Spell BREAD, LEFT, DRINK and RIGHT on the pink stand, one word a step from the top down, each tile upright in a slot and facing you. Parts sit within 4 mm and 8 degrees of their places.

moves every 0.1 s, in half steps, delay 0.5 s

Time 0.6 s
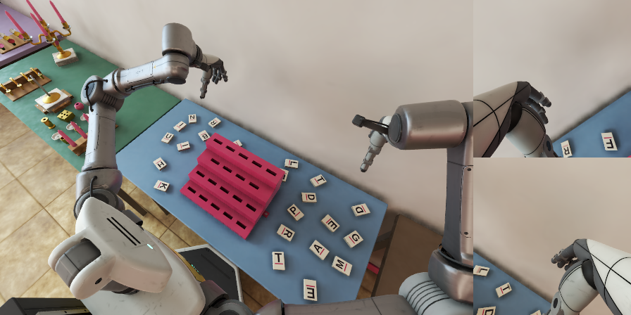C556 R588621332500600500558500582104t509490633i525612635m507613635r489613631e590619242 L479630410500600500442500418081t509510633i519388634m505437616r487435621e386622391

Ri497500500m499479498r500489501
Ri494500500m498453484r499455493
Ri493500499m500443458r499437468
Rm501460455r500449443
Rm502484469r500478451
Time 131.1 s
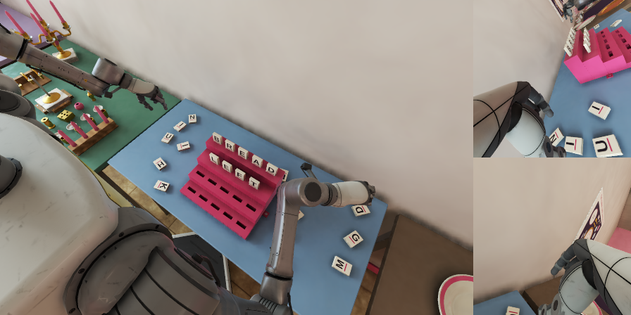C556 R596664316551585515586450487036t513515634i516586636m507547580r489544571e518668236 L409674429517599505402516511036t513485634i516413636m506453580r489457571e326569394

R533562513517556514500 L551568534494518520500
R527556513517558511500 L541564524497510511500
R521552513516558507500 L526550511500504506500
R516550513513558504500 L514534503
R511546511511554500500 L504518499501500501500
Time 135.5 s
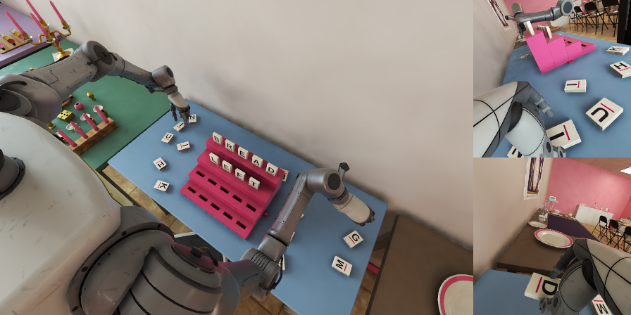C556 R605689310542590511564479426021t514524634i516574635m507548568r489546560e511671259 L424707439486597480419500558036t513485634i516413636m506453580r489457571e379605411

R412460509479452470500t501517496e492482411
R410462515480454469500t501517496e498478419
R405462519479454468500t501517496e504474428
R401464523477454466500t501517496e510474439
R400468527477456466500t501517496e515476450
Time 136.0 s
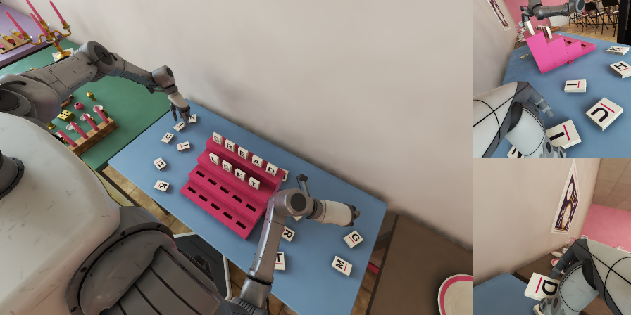C556 R586676307555582516581452467022t514523634i516574635m507548568r489547560e503673230 L424707439486597480419500558036t513485634i516413636m506453580r489457571e380605411

R396472532477456466500t501517496e518478465
R394476536477458466500t501517496e521482476
R391480539476458465500t501517496e524486487
R389484542476458465500t501517496e524492498
R389490544474458463500t501517496e521496507
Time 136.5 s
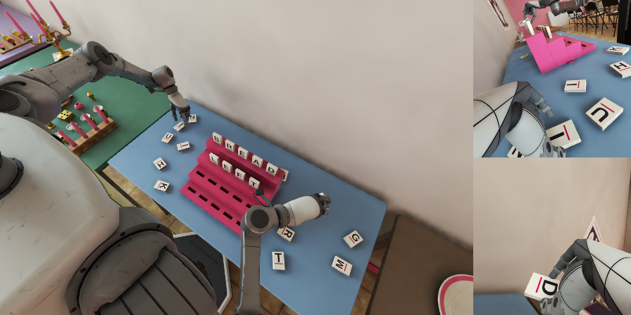C556 R563665312568568526568428511022t514524634i516574635m507548568r489547560e502667210 L424707439486597480419500558036t513485634i516413636m506453580r489457571e380605411

R387494546474458463500t501517496e520500517
R386502547473458465500t501517496e519504524
R387508549473460465500t501517496e514510531
R389514547473460465500t501517496e510512538
R389520547470460465500t501517496e506514542
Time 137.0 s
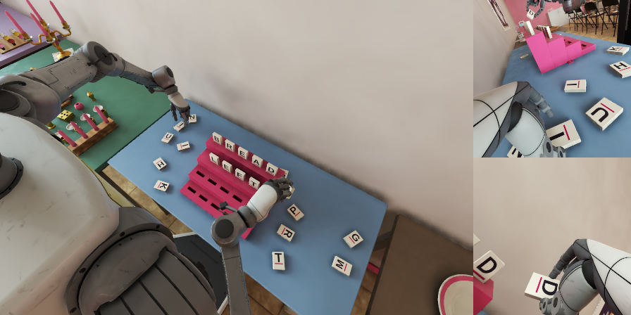C556 R532658323576551541528418550022t514524634i516574635m507548568r489547560e507664205 L424707439486597480419500558036t513485634i516413636m506453580r489457571e380605411

R389528547470460465500t501517496e503516545
R391534547470460465500t501517496e499516550
R396544543469460466500t501517496e497516551
R398550540467460468500t501517496e499516555
R403560539467460468500t501517496e503514559
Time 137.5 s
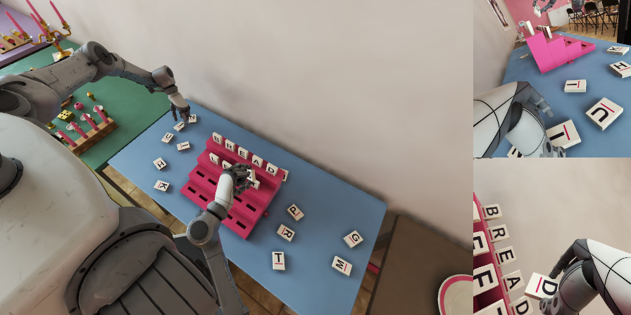C556 R506659335575539554486429569022t514524634i516574635m507548568r489547560e508666211 L424707439486597480419500558036t513485634i516413636m506453580r489457571e380605411

R408566536467460468500t501517496e507510566
R421572529469464472500t501517496e512506565
R436572522472470478500t501517496e516504561
R460554514482480487500t501517496
R483534509490488493500t501517496
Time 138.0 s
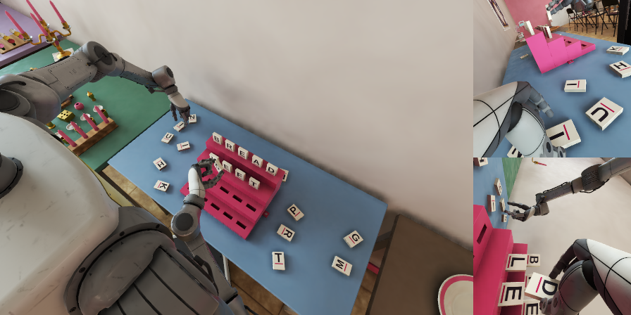C556 R478668348566533568444461573022t514524634i516574635m507548568r489547560e507670224 L424707439486597480419500558036t513485634i516413636m506453580r489457571e380605411

R496516501t501517496
Rt501517496
Rt501517496
Rt501517496
Rt501517496
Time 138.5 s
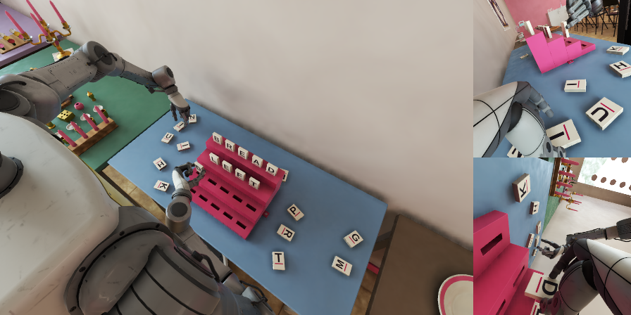C556 R459685356554536576421493560022t514524634i516574635m507548568r489547560e508672238 L424707439486597480419500558036t513485634i516413636m506453580r489457571e380605411

R500502497500498503500t501517496
R499504496501498504500t501517496
R499506496t501517496
R499508496501500501500t501517496
R500510497501500501500t501517496
R501512499t501517496
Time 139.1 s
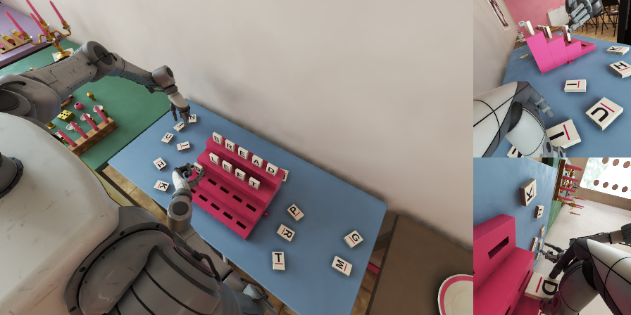C556 R458688356552538577419494558022t514524634i516574635m507548568r489547560e509672239 L424707439486597480419500558036t513485634i516413636m506453580r489457571e380605411

R503514497t501517496
R501516496t501516496
R500512497t502517496
Rt502517496
Rt502517496
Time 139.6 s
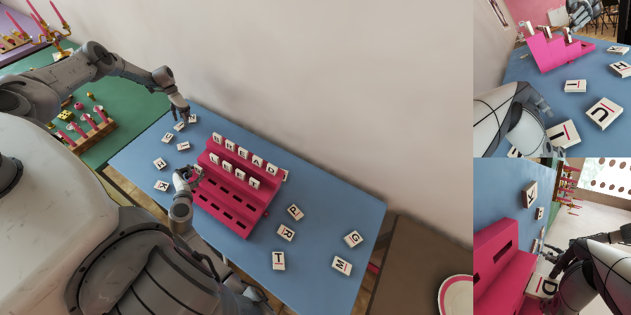C556 R458690356551538577419492558022t514523634i516574635m507548568r489547560e508672238 L424707439486597480419500558036t513485634i516413636m506453580r489457571e380605411

Rt502517496
Rt501513497i501488497
R501500499t500504499i500496499
R501502499t500499500i500501500
hold
